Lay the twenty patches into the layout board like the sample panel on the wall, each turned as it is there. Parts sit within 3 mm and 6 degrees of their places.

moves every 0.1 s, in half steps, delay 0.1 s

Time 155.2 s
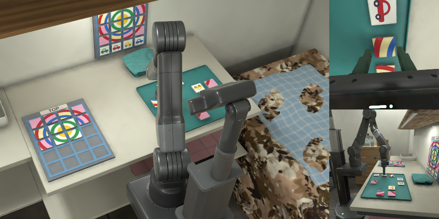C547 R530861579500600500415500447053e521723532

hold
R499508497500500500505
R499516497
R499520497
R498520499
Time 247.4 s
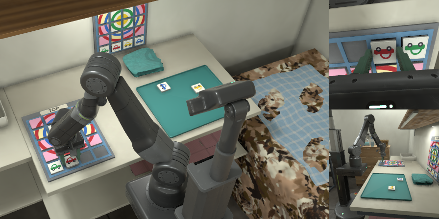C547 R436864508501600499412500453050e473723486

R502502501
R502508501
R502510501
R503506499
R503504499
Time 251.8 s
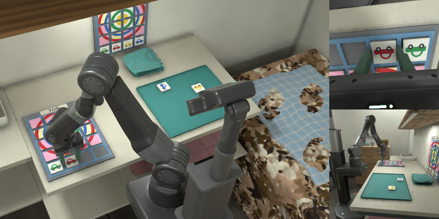C547 R436865508504600494412500453050e471725487

hold
hold
R503480499
R507460503
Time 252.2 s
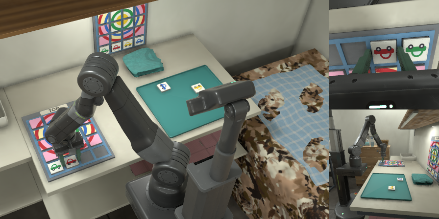C547 R436865508504600494412500453053e471725488

R527446522502496501500
R551444542502494501500
R570456559500490500500
R581474569500484500500
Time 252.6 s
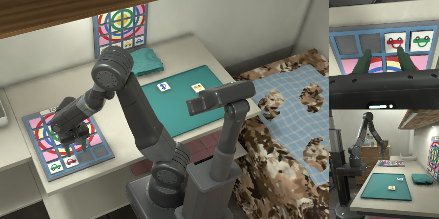C547 R441855513503600495413500451053e481719488

R583488572500478500500
R586494571502474501500
R588498572502468501500
R587500574502466501500
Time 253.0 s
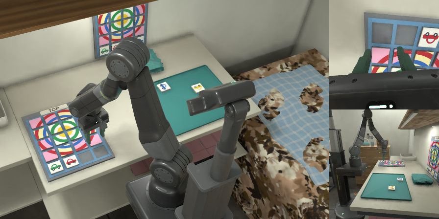C547 R461852529503600495423499436053e492715495

R586500576502466501500
R586500576503466499500
R587500574503464499500
R587502574502464501500
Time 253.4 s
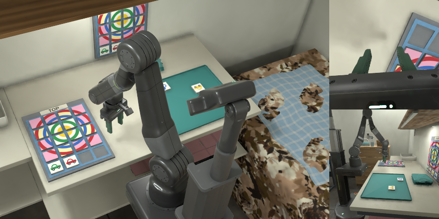C547 R479851545503600497441499419053e499714503

R587500574502466501500
R587500574503466499500
R585500573503466499500
R585500573502464501500
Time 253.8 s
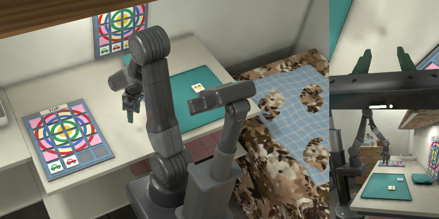C547 R497851561503600498464500407053e506715512

R584500575502464501500
R586500576502466501500
R584500575502466501500
R585502573500466500500
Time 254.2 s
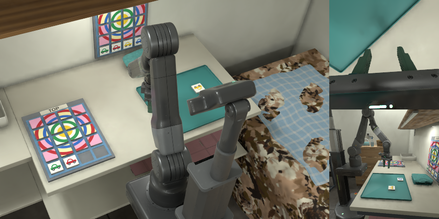C547 R515851577502600499488500401053e514718521

R585500573500464500500
R585500573502464501500
R585500573502466501500
R584500570500466500500
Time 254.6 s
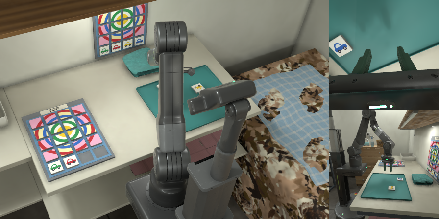C547 R534852593501600500515500401053e523722532

R584500570500468500500
R583500572502470501500
R583504572502472501500
R582510569501476498500
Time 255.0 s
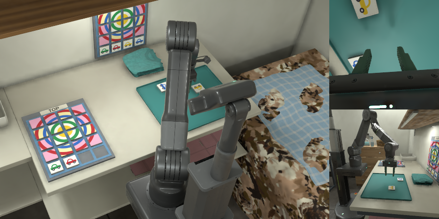C547 R552852608500600500537500407053e532729542

R575520562501484498500
R562530551502488501500
R538534531
R517530515
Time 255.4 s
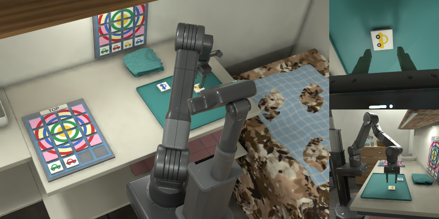C547 R566856620500600499547500412053e541739553

R505516504501500498500
hold
hold
hold
hold
